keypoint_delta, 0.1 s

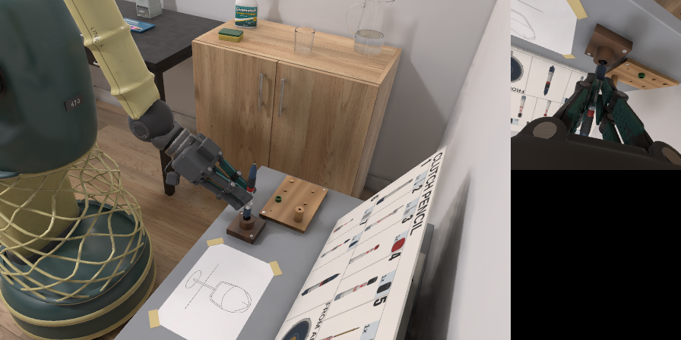R -6 545 610, 77 59 -24, 30 0 96, 12. Base. Camera 642, 3 62 79, 100 -4 0

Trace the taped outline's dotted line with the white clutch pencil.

R505498498495512514489512492 B500500500
